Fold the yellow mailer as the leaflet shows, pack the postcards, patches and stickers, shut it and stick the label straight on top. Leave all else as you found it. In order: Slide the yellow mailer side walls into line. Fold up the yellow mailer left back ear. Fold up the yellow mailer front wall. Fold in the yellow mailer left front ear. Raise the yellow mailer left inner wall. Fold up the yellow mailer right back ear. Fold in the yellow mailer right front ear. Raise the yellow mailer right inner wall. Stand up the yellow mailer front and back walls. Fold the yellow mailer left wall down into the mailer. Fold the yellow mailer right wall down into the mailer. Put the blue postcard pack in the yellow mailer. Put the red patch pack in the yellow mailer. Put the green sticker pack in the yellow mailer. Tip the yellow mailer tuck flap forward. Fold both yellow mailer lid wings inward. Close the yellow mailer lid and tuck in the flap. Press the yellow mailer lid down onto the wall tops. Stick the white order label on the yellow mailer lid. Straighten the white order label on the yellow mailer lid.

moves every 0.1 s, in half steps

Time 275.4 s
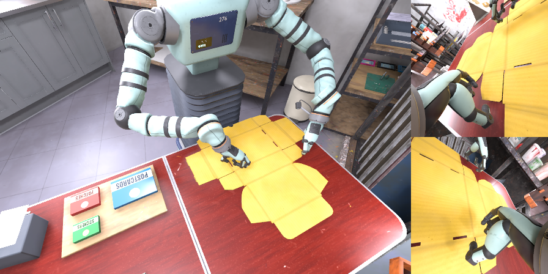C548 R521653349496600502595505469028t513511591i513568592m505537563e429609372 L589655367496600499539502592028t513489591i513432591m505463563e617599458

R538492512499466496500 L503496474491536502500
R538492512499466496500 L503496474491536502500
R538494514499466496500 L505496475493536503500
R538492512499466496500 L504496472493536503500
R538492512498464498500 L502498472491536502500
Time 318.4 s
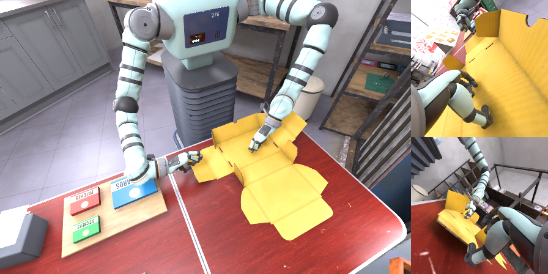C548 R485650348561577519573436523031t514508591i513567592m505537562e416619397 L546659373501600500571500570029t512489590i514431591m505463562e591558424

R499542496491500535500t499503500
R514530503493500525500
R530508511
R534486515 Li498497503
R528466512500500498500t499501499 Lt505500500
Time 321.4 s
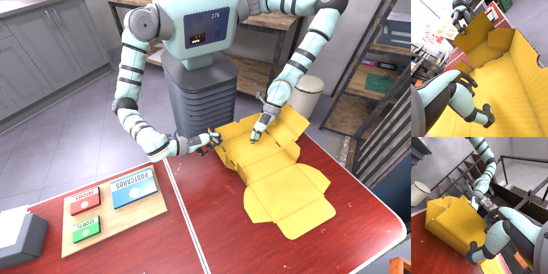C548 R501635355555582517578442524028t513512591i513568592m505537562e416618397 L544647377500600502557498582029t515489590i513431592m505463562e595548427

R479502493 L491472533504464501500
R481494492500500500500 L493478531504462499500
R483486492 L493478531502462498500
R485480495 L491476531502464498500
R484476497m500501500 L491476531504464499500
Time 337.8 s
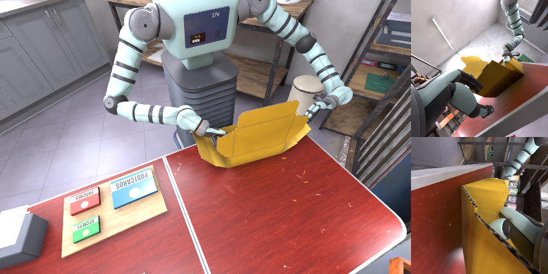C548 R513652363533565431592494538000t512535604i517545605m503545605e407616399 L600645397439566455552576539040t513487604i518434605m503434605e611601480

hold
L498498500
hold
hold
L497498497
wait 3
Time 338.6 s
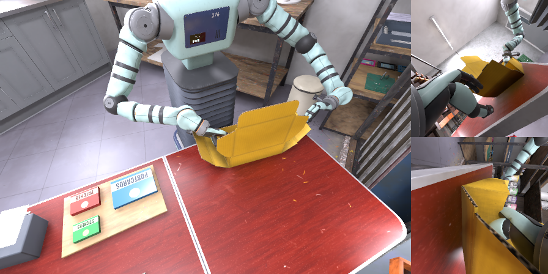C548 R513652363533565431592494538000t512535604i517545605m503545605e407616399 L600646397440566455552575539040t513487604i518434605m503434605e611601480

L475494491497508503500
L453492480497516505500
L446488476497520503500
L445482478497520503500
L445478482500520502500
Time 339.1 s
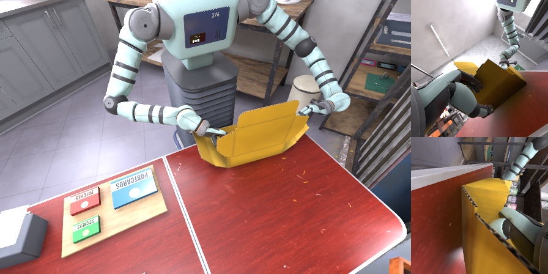C548 R513652363533565431592494538000t512536604i517545605m503545605e407616399 L589643392431562462554578530040t513487604i518434605m503434605e609602473

L445478482500518498500
L445480482501516496500
L446484482503514497500
L448488483502512498500
Rt508525487i499479489m500492497 L450494485500510498500
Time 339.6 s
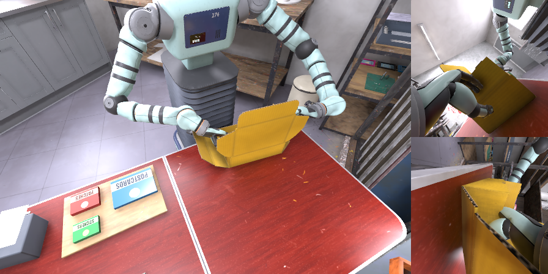C548 R512652363533565431592494538000t512535604i517545605m503545605e407616400 L573639387428564474560577522040t513487604i518435605m503434605e608601466

L454498486
L456500486500504498500
L463500490502502492500
L469500491503500484500
L475502495507500475500i500497500
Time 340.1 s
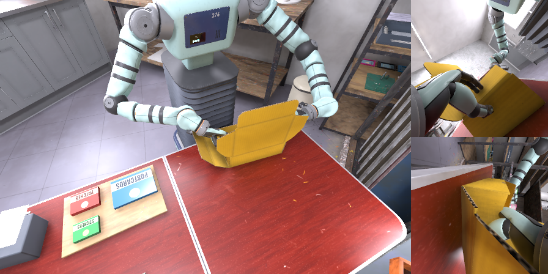C548 R513652363533565431592494538000t513535604i518545605m502545605e407616399 L564640384431569477565573522039t513487604i518436605m503435605e606602463

L484502497511500468500
L488502497511500466500
L490502498511500466500m500499501
L490504498510500463500i500501500
R499506496502502502500 L491502496510500463500
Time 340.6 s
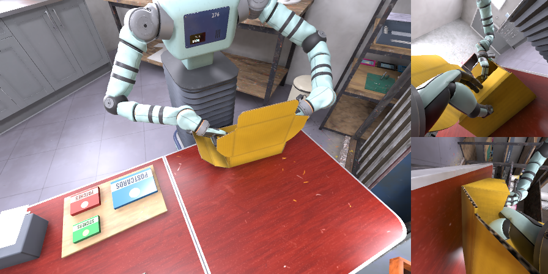C548 R512652363533565431592494538000t513535604i518545605m502545605e407616399 L561641383456589485584546528040t513487604i518434605m503434605e611592462

R499506496509506508500 L493504496511500466500
R499504496513510515500 L492506498511500466500
R499502496517512518500 L492512498512500464500
R499500496519512518500 L492516498511500466500
R501500496519512518500 L492522498507500475500
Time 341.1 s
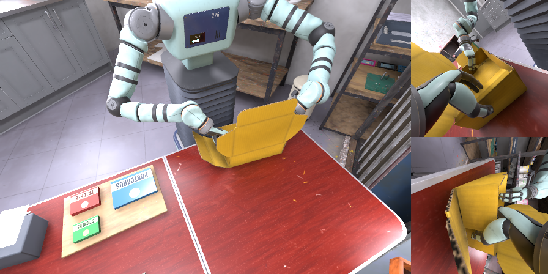C548 R512652363519575437595501530000t514535604i518545605m502545605e411616396 L560645382487599496594513532040t513487604i518435605m503433605e612582454

R501500496519512518500 L494530499503500484500
R500500498519512518500t505525487m502493496e532500482 L498534502501500496500
R500500498517512518500 L500532502499500506500m501501500
R498502498512508511500 L500520502498500508500m501501500
R498502500
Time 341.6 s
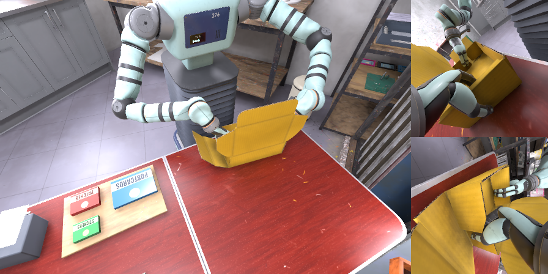C548 R512652363503584446597511522000t514535604i518544605m504544604e417615392 L560653382490599497594511532040t513487604i518434605m504434605e610586452

Lm500502500
hold
L500498502
Rt505529484i498478487m500492496 L500498502500500498500t500497500i500500501
Rt506531483i498477486m500491496 L502498502502500490500t500495500m499500500
Rt506531482 L502498502504500480500
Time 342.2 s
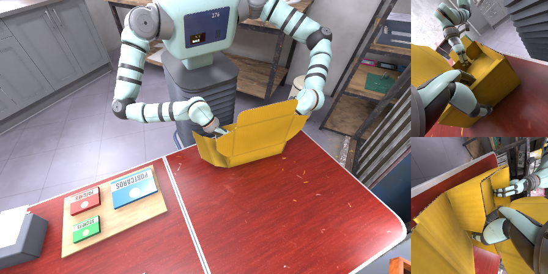C548 R512652363502584446597511522000t514535604i518544605m504544604e418615392 L560653382493600498594508532038t513485604i518434606m504434605e610585452

L502496502507500477500t500496500i500500499
Ri498477486 L502496502507500479500t500496500i500500499m500501500
L502498502507500479500
L502498502507500479500t500497500m500501500
L502496502t500497500
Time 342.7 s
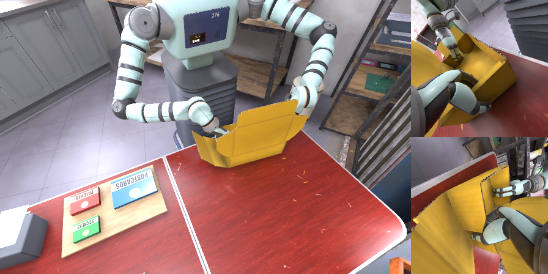C548 R512652363502584446597511522000t513534604i518544605m503544604e418615392 L561653383513599504594487532034t513480604i518433605m503433605e609578446

L503496503500500500500t500497500
L503496503499500504500t500497500
L503496503499500506500t499497500
L503496505499500506500t499497500
L503496503499500506500t500497499i500503500m500503499
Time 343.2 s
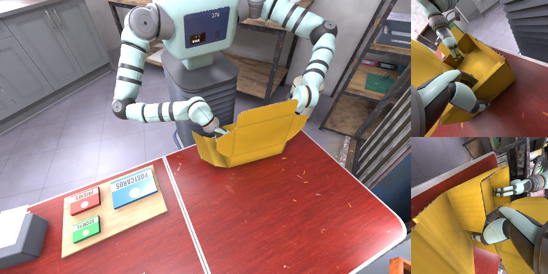C548 R512652363502584446597511522000t513534604i518544605m503544604e418615392 L562652383510599503594489532030t513476604i518433605m503432606e609578447

L503496503499500506500t501496499i500505500
L503496503499500504500m501504499
L503496503497500503500t500496499i500505500
L503494503497500505500t500495498i500505499m500504499
Lt500495498i500506499m500504499
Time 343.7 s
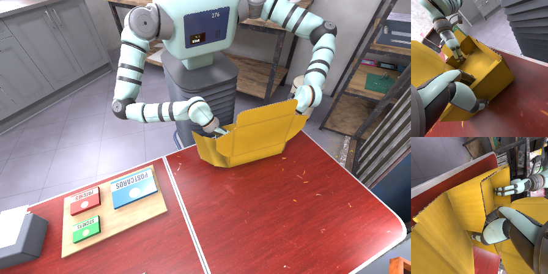C548 R512652363502584446597511522000t513534604i518544605m503544604e418615392 L563652383505600502595494532024t513472603i518436605m504435605e610580449

Rt506532481m501492497 Lt501494498i500506499m500504499
Li500506499m500504500
Lt501494499i500506499
Lt501493498i500506499m500503500
Lt501491498i500507499m500504499
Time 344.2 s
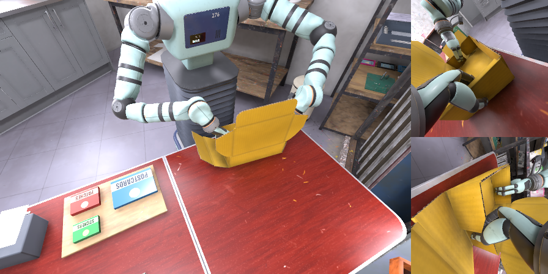C548 R512652363502584446597511522000t514534604i518544605m505544604e418615392 L563652383505600501595495532018t513470603i518439605m503438605e611580450

Lt501490497i500508499m500505499
L499496504t501488496i499509498m500505499
Lt501487496i499510498m500506499
Lt502486495i499511498
Lt502486494i500511497m500506498
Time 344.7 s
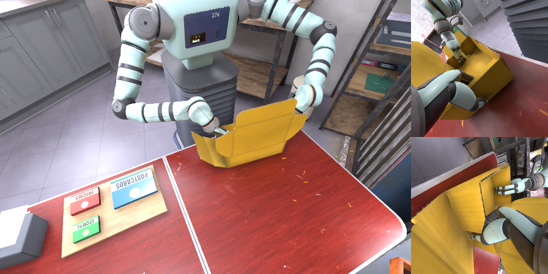C548 R512652363502584446597511522000t514534604i518544605m505544604e418615392 L563652384505600501595495532015t513468603i517441605m503440605e611580450

Lt502484494i500512497m500507498
Lt502483493
Lt502483493i500511497
Lt501485493i500511496m500505498
Lt501484493i499512496m500506499
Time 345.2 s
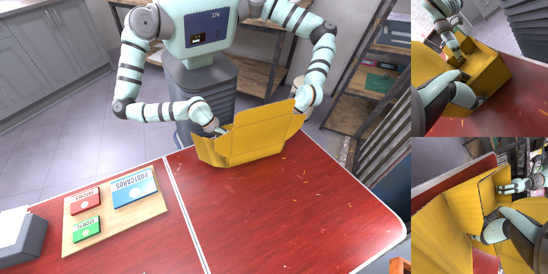C548 R512652363502584446597511522000t514534604i518544605m505543604e418615392 L563652384505600501595495532005t513463602i518446604m503445604e611580450

L498496502499500506500t502483492m500506498
L498496502497500512500t502482491i499513495m501507498
L500494500497500514500t502480490i500514495
L502494500495500513500t502479489i500515494m501507497
L500496502495500513500i499516494m500508497
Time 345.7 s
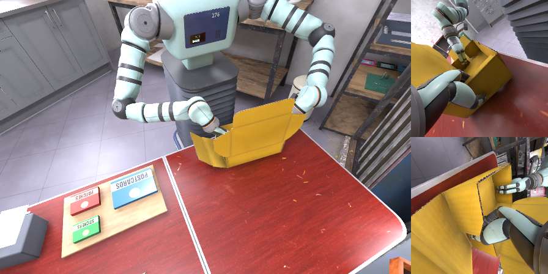C548 R512652363502584446597511522000t514534604i518544605m505543604e418615392 L563651384494600498595506532004t513462602i518446604m504445604e611582453

L500496502495500515500t502478488i499517493m500509496
hold
L500496502499500504500t503477487i499518493m500510496
hold
Lt503476486i499519491m500511495
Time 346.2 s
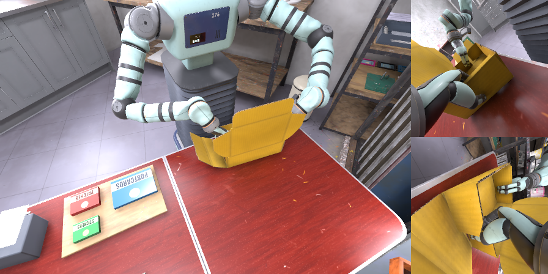C548 R512652363502584446597511522000t514534604i518544605m505543604e418615392 L563651384488599496594512532003t513462602i517446605m503445605e612585455

R500498502500500500500
hold
hold
R498500500
R500496502500500500500
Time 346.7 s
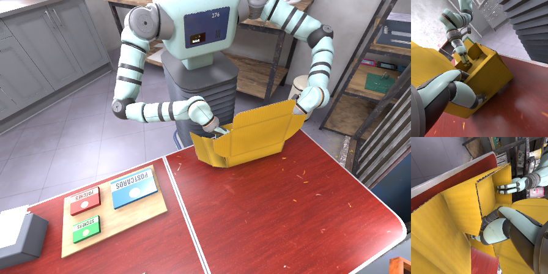C548 R512651363503584446597511522000t514534604i518544605m505543604e417615392 L563651384488599496594512532003t513462602i519447604m503445604e612585455

Lt503477487i498519492
Rt504532481
hold
hold
R498506500502500502500t502519491i499486493m499496498 L498500502501500496500t502480489i497517493
R496508499503500503500t500502500i500499500m500499500 L498504502502500490500t502484492i497515494m500509496
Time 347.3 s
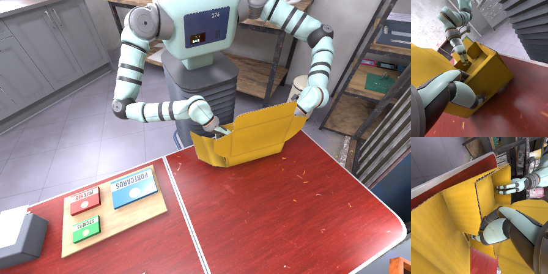C548 R512651364502584446597511522000t514534604i516544605m504543604e417615392 L563652384491600497594510532003t513462602i518447604m503445604e612584455

Rt500499500i501501500m500501500 L498504502502500490500t501487494i498513495m500508496
Rt501499500i501502500m501502500 L496504499504500491500t501489495i500511496
Rt501499499i500502500m501503500 L496504499504500491500t501490496i500510497m501507497
R500496502t501499499i500503500m501503500 L498504502502500490500t501490496i500509497m501506497
R499474516t500492499i500508500m500508500 Lt501491497i499508498m501505498
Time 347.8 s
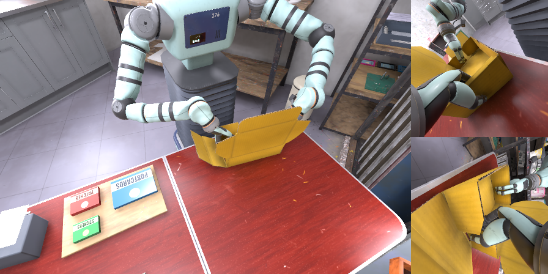C548 R512651364502585447597512522004t514531604i517547605m505547605e418615392 L563653383499600500595501532005t513464603i518447604m504446604e611582452

R500454529t499487500i500513500m499513501 Li500507498
R501446533t499483500i500517500m499517500 L500500502500500498500
R503446535504502499500m499513500
R510450537512502492500t499493500m499508500
R521454537521502486500
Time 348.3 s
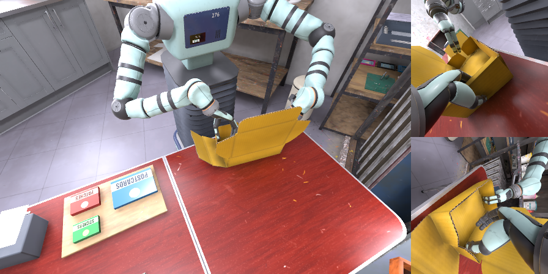C548 R513638373505588452597506521039t513514604i517565605m504565605e418614390 L563653383500600500595500532005t513464603i518447604m504446604e611582451

R527466535526502483500
R529480529529500480500
R529486525531502478500
R529486527531502478500
R529486527531502478500
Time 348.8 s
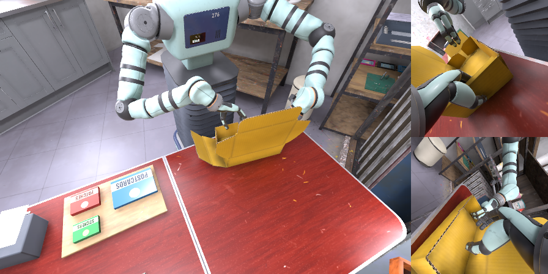C548 R522633382521595479597483518040t513513604i517566605m504566605e421616391 L563653383500600500595500532005t513464603i518447604m504446604e611582451

R531488525531502478500
R543492528529502478500e526524520
R555496528529502480500e541528521
R576506527521500486500e564526518
R591514524512500490500
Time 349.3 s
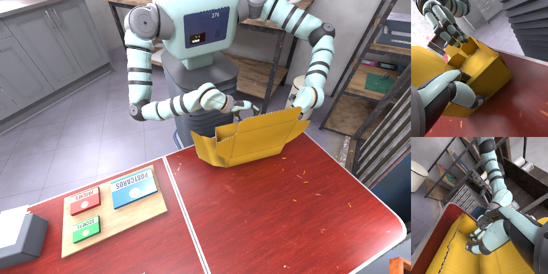C548 R536633390535594502593465510040t513513604i517566605m504566605e431622396 L563653383500600500595500532005t513464603i518447604m504446604e611582451

R590520519
R576526516
R545530510
R514532503
R498530502
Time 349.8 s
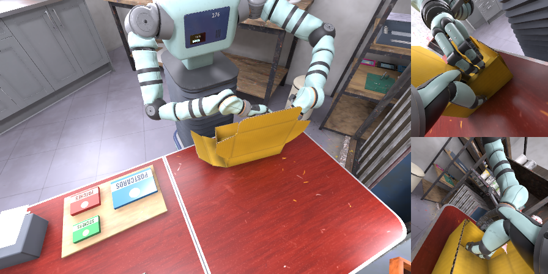C548 R552641393537593504592463509040t513513604i517566605m504566605e445624399 L563653383500600500595500532005t513464603i518447605m504446604e611582451

R494524501
R496520499
R498518500m500495501
Rm500494501
Ri501497500m500493501
Ri501496500m500492501 Lt502493497i499505498m500504498
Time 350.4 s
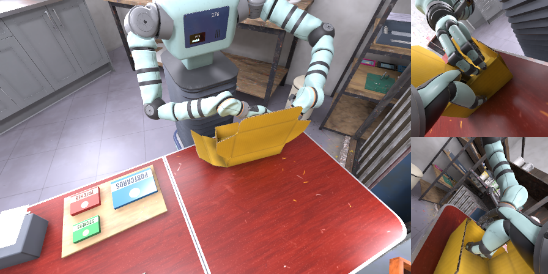C548 R552642394540592504591460509043t513513604i518568605m503570604e443625401 L563653384500600500595500532005t513464603i518447605m504446604e610582451

Rm500491501 L502502502t501498499i500502499m500501499
Rm500490502 L500504502t500501500i500499500m500499500
Ri500496500 L500504502i500499500m500499500
Ri500496500m500489501 Lt500502500i500498500m500498500
Rm500489501 L502502500t500502500i500497500m500497500
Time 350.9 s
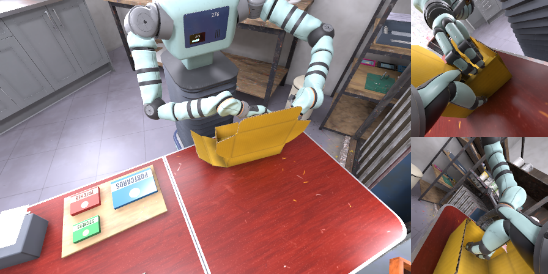C548 R552642394540591503591459509042t513513604i518566605m503569605e443625401 L563654384500600500595500532009t512466603i518445604m504444604e610582451

Ri500496500m500488500 Lt500508500i500494500m500494500
L500500500t500518501i500486501m500487501
Rm500488500 L500500500t500518501i500488501
Rm500487500 Li500494501m500494501
Lt500507500i500501500m500500501
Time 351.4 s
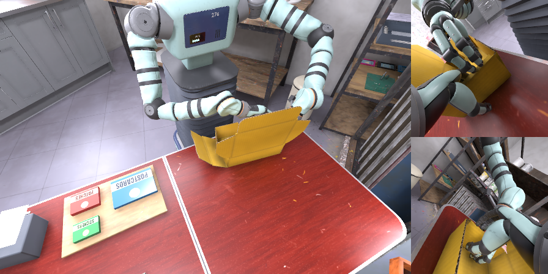C548 R552642394541591503591459509041t513513604i518565605m503568606e443625401 L563655384500600500595500532038t512482604i518432605m504432605e610583451

Rm500487499 L498498500m500503500
Rm501486499
hold
Ri499498500
Rm500486498
Ri499499500m500485498 L500498498
Ri500499500
hold
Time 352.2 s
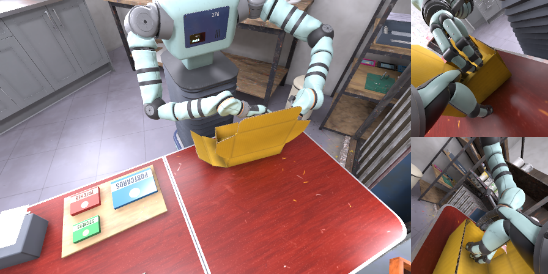C548 R552642394541591503591459510040t513513604i517565606m503567606e443625401 L563655384500600500595500532040t512487604i518434605m504434605e610583451

Rm501485498 L500498500
hold
Lt500495500i500505500m500504500
Rm500484497 L500496500
R498520500i501500500 Li500505500m500504500
L498496500t500496500i500505500m500504500
L498496500t500497500i500505500m499504500
